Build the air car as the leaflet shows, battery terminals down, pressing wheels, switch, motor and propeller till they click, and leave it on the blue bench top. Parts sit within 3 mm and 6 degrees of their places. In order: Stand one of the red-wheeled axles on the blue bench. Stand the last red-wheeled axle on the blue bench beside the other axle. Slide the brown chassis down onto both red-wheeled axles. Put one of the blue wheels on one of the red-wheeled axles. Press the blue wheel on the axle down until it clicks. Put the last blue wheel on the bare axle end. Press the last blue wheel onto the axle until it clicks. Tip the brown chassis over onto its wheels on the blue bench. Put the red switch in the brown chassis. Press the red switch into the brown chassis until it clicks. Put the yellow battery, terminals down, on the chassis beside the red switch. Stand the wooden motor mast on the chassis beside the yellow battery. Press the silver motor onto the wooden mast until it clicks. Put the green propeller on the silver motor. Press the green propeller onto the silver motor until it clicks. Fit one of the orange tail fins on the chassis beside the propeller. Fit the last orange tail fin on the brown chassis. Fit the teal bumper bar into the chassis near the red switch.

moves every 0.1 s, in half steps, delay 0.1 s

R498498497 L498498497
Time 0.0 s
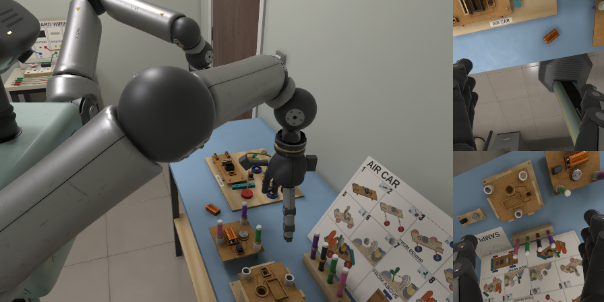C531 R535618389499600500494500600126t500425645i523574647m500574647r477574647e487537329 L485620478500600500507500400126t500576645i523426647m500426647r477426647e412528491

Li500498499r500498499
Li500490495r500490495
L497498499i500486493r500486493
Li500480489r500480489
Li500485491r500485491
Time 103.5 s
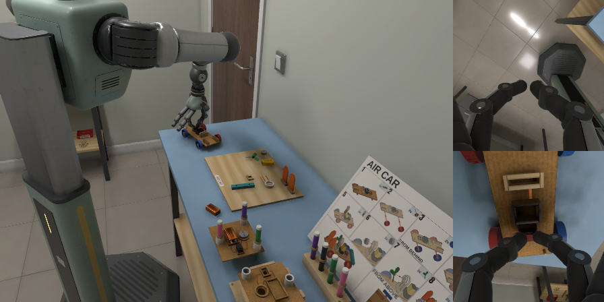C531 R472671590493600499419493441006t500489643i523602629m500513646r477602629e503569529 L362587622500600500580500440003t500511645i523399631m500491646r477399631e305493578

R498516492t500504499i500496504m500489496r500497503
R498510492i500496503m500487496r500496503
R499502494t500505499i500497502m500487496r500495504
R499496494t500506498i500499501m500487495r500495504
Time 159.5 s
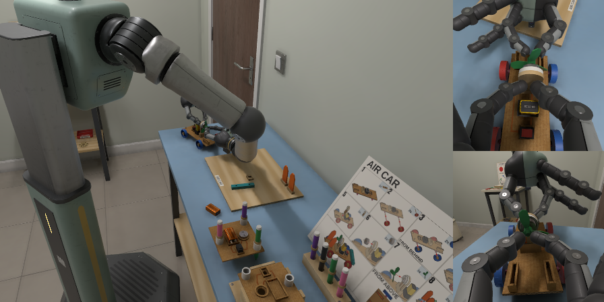C531 R489664566438501579579500562002t500488644i523602629m500507645r477599633e518602455 L478662580547564439420501440002t500511645i523397629m500491647r477397629e373595609

R497498502t500499501i500501499m500505502
R495498503i500502498r500504496
hold
R497498502
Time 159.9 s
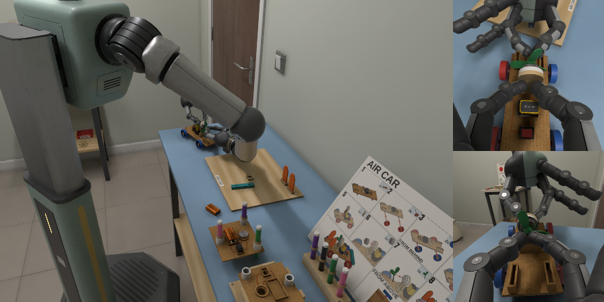C531 R489664566438501579579500562001t500489644i523600632m500508646r477601631e518602455 L478662580547564439420501440002t500511645i523397629m500491647r477397629e373595609

hold
hold
hold
R493498504 L501498493
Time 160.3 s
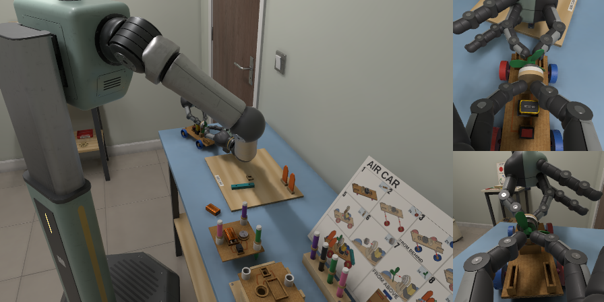C531 R489664567438501579579500562003t500489645i523600631m500509647r477603629e518602456 L478662580547564439420501440002t500511645i523397629m500491647r477397629e373595609

R489498509 L505498488
R486498512 L507498487
R484498513 L507498484500500500500
R480496518 L512498480
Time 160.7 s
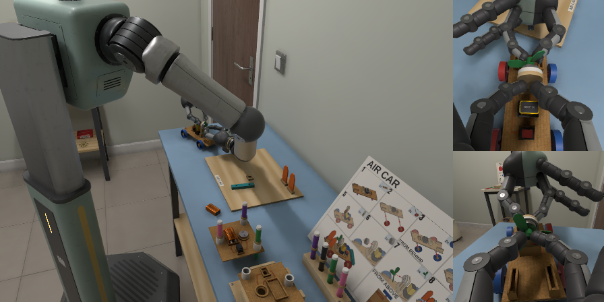C531 R489664568439501579579500561003t500489645i523600631m500510646r477603629e518603456 L478662579546565439420500439002t500511645i523397629m500491647r477397629e373595609

R478496519 L514498476
R478496519t500503499i500502498m500495499r500499501
R479496516t500505498i500500499m500493498r500497503
R483498510t500506498i500499500r500496504 L506498483m500499501
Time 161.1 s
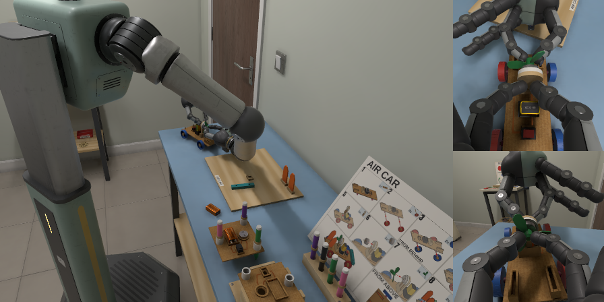C531 R489664568439502579579500561005t500488645i523600632m500510645r477603629e518603456 L479662579546566440421500439002t500511645i523397629m500491646r477397629e374595609

R488498502r500495504 L503498489t500501501
R492496498 L499498494m500498501
R495496496i500503497r500498501 L496498497
R499498494m500492498r500499501 L494498501
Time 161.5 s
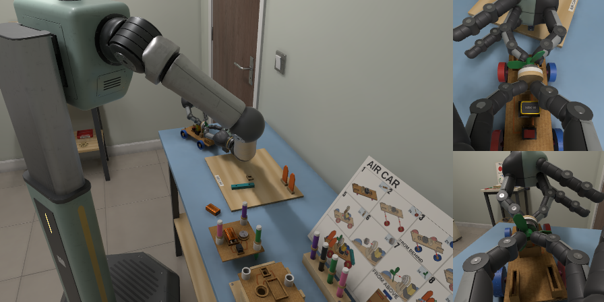C531 R489664568439501579579500561004t500489644i523595636m500510645r477597634e518603456 L478662579546565439420500439002t500511645i523397629m500491646r477397629e374595609

Rm500492497r500499501 L493498504t500501500m500498501
R500498496
Rt500503499i500504497r500498501 Lm500500501
Rt500504499r500498502 Lm500501500
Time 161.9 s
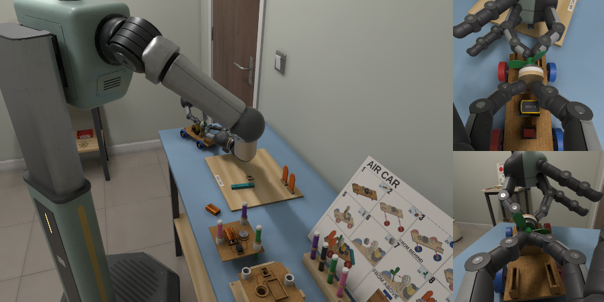C531 R489664567438501579579500562000t500491644i523594636m500506645r477596634e518602455 L478662580546564439420500440004t500512645i523397629m500490647r477397629e373595609

Rt500498501i500508494m500504502r500507494 Lt500499500
Rt500497501
Rr500505496
Ri500503497r500503498
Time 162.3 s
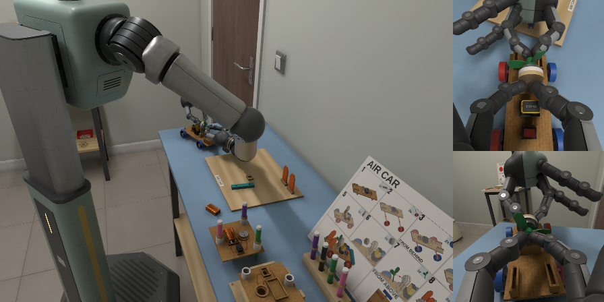C531 R489664567438501579579500562000t500490644i523600632m500508646r477599633e518602455 L478662580546564439420500440003t500511645i523397629m500490647r477397629e373595609

Rt500498500m500502500r500504496
R502498492t500495500m500505500r500502498 L492498507t500504500m500497500
R511496483t500495500i500504497m500505500r500503497 L485496518t500507500m500493500
R519482473501500493500e516474487 L474472528t500508500m500492500
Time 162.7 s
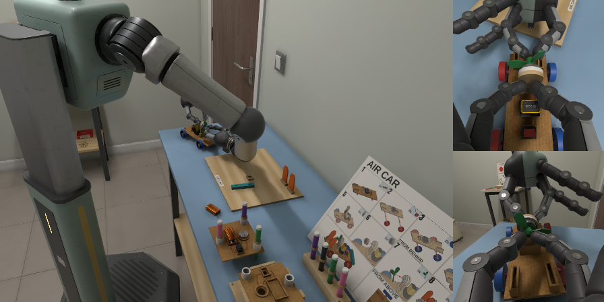C531 R489664566438501579579500562006t500488645i523600632m500511646r477600631e518602455 L477662580546564439420500440004t500511645i523397629m500490647r477397629e373595609

R525464466503498485500i500502498 L469440535
R535464460507494467500 L451424543495494496500
R544480455510490449500 L426424548492486490500
R547488453511486437500 L398442547487480484500e356498504
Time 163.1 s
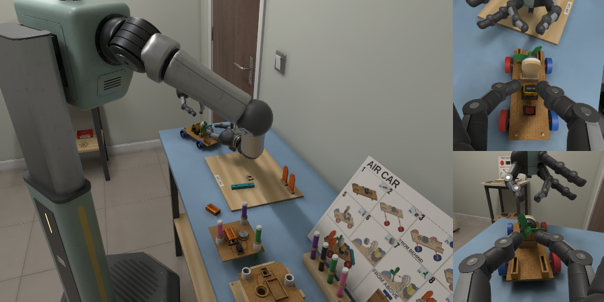C531 R495659559438507578577489563013t500484645i523603629m500514646r477600631e523593449 L471652588548563440422501438018t500519645i523397629m500483647r477397629e364591613

R547492453510486435500 L384458546480474477500e334504485
R549492452510482435500 L377470546478468473500e328504465
R550494450510478435500 L374472545478468473500e336492451
R552494450510474435500 L384474542479470475500
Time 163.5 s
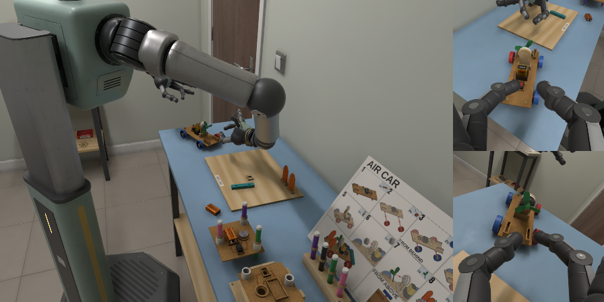C531 R506658549439531573556452567013t500484645i523603629m500515646r477600631e528576444 L449642598568548444435503424019t500519645i523397629m500482647r477397629e330591611

R552496450509470438500 L400478535481474478500
R552494453508468441500 L427484525486480483500
R552494453506466442500 L453490515491488489500
R552496453505462443500 L474496507494494494500
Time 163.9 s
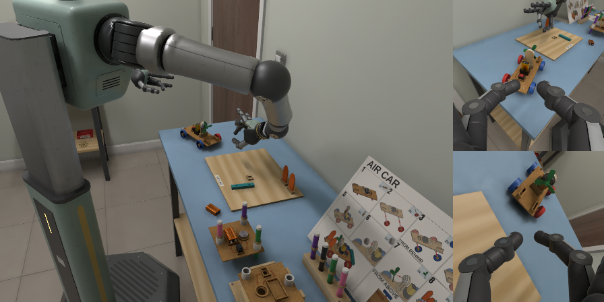C531 R517657538445553564514430570013t500484645i523602629m500515646r477600631e529565439 L428636606583529454451501413019t500519645i523397629m500482647r477397629e305586601

R552494453504458445500 L490498503
R552494453503454448500
R552494453501452449500
R551494451500450450500
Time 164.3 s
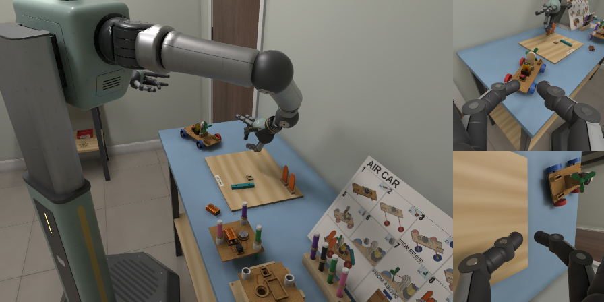C531 R528657528453572551465432564013t500484645i523602629m500515646r477601631e529559436 L425636607585526455453500411019t500519645i523397629m500482647r477397629e302585599

R549494452497450454500
R550494454496446456500
R548496455494446460500
R551496456492442461500
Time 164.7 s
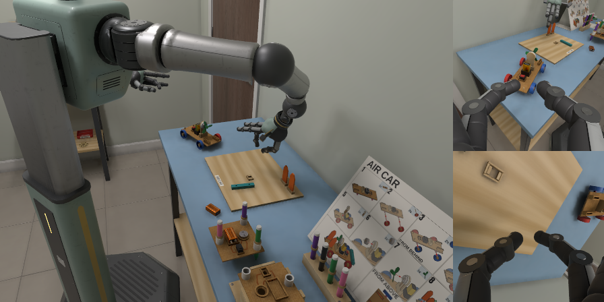C531 R540656517465587535423452543013t500484645i523602629m500515646r477601631e529555437 L425636607585526455453500411019t500519645i523397629m500482647r477397629e302585599

R550496454490442465500
R550494454487442468500
R550494454486440471500
R546496459485444474500
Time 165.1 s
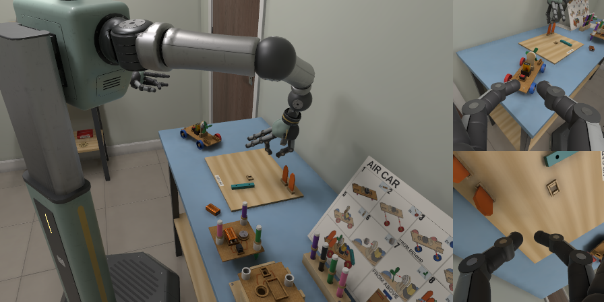C531 R551655506479596516403477507013t500484645i523602629m500515646r477601631e530552439 L425636607585526455453500411019t500519645i523397629m500482647r477397629e302585599

R540498464486450478500
R528498473489464483500
R517496481492478490500
R506496490497488495500
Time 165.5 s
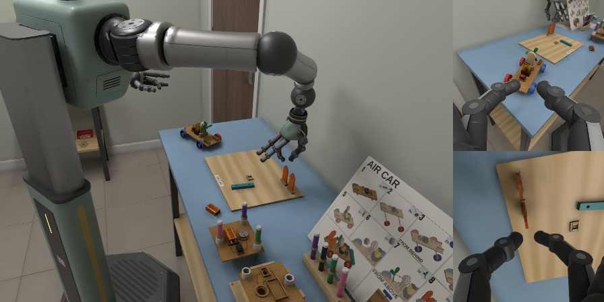C531 R560655498491600501404492473013t500484645i523602629m500515646r477601631e531550442 L425636607585526455453500411019t500519645i523397629m500482647r477397629e302585599

hold
hold
R494510501498500501500t500499500m500501500
R490520503
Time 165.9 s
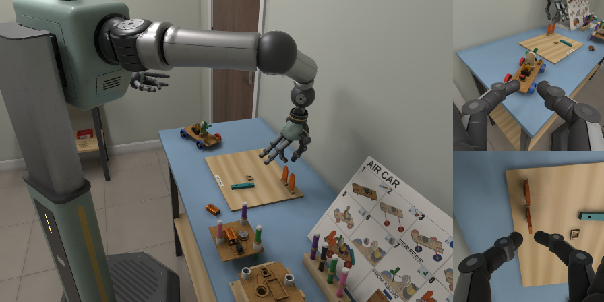C531 R561655497493600499405493468013t500484645i523603629m500515646r477601631e531550442 L425636607585526455453500411019t500519645i523397629m500482647r477397629e302585599

R490530503
R493536499t500499500m500501500
R495534498
R497526499500500500500
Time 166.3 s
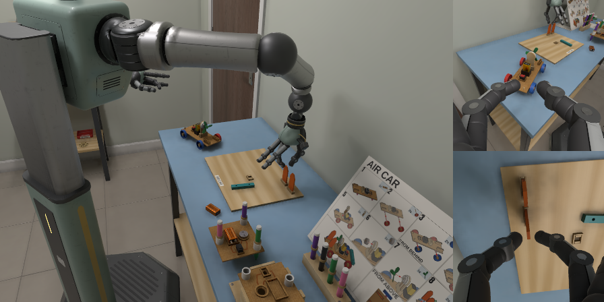C531 R560661498493600498406493468015t500483645i523602629m500516646r477601631e531552445 L425636607585526455453500411019t500519645i523397629m500482647r477397629e302585599

R499512498
hold
R497498499
R497498499
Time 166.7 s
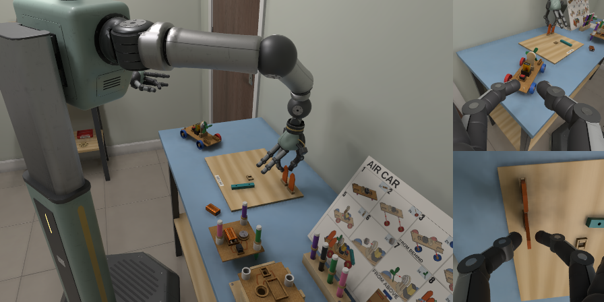C531 R560665498493600498406492468016t500483645i523602629m500516646r477601631e532553446 L425636607585526455453500411019t500519645i523397629m500482647r477397629e302585599

Rt500501500m500499500r500502498
R499496498t500504500m500495500
R500496496500502500500
Rt500504500m500495500
Rt500504500m500495500
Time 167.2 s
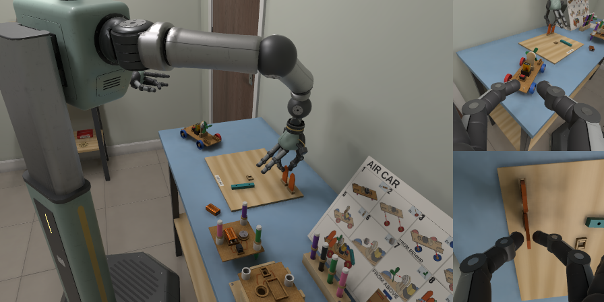C531 R560665497493600498405492469009t500486645i523602629m500512647r477600632e532553446 L425636607585526455453500411019t500519645i523397629m500482647r477397629e302585599

Rt500504500m500495500
Rt500504500m500495500
Rt500504500m500495500
Rt500502499i500499501m500496498r500502498
Ri500495504m500495497r500499500
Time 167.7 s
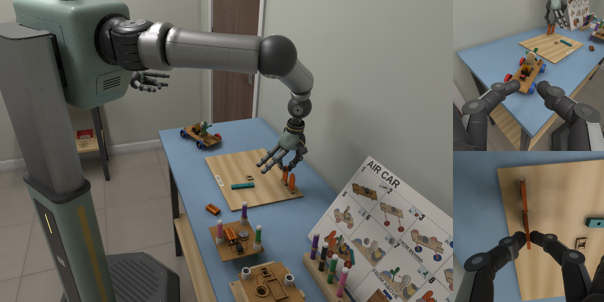C531 R560665497493600498405492469001t500489645i523602629m500508648r477600632e532553446 L425636607585526455453500411019t500519645i523397629m500482647r477397629e302585599

R499496498i500494505r500499501
R499486498t500502499i500494505r500499501
R497472502i500494505m500496498
R487454510500498500500
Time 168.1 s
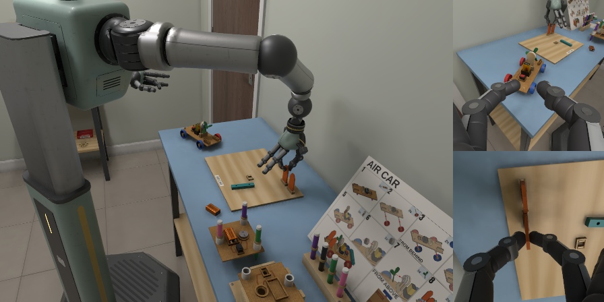C531 R560664497493600498405492469001t500489645i523597634m500507646r477597634e532553446 L425636607585526455453500411019t500519645i523397629m500482647r477397629e302585599

R476444523500496500500i500497502r500499501
R450462550500492500500
R426486577500488500500
R414498589500486500500t500503499i500499501
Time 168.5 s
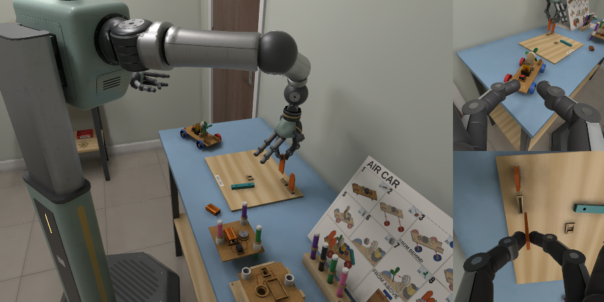C531 R554655503493600498406493466001t500489645i523592637m500507646r477597634e532550445 L425636607585526455453500412019t500519645i523397629m500482647r477397629e302585599

R412500592500486500500
R413498590500486500500e507494583
R413498590500486500500i500501499e503494592
R415498586500486500500e499498592
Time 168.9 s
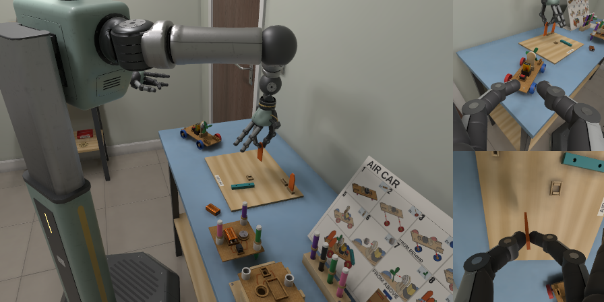C531 R534655525494600496411493455001t500489645i523592638m500507646r477596635e534549466 L425636608585526455453500411019t500519645i523397629m500482647r477397629e302585599

R414498589501484502500e493498598
R416498588501486502500i500499500
R416498588500486500500
R415500586500486500500
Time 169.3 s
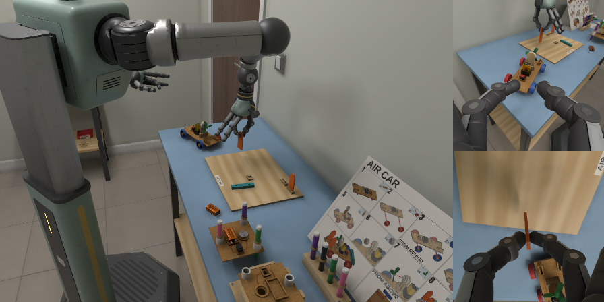C531 R518654543494600496416493446001t500489645i523592637m500507646r477596635e532549482 L425636608585526455453500411019t500519645i523397629m500482647r477397629e302584599

R414498589503486501500
R425498576503488501500
R436498565500490500500e462502580
R457500542500492500500e472498557
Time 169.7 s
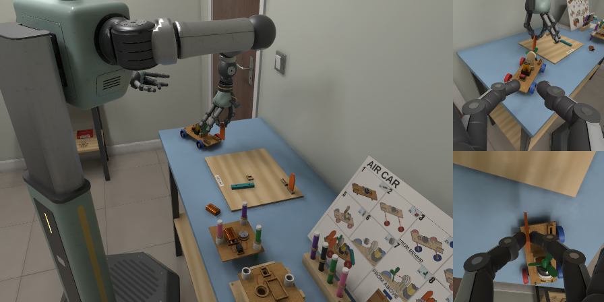C531 R501654562494600496422493438001t500489645i523591637m500507646r477596635e525551502 L425636608585526455453500411019t500519645i523397629m500482647r477397629e302584599

R473498526
R490498508
hold
R501498497
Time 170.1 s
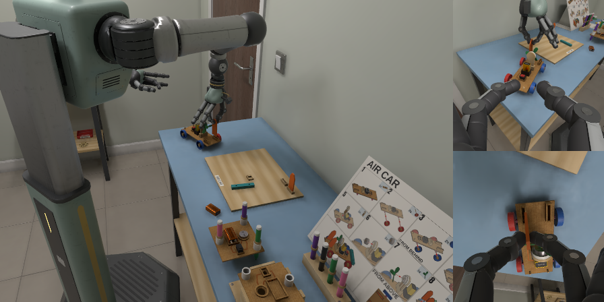C531 R494655569495600495424493435001t500489645i523591637m500507646r477596635e521551510 L425636608585526455453500412019t500519645i523397629m500482647r477397629e302584599

hold
hold
R501498497
R503498496
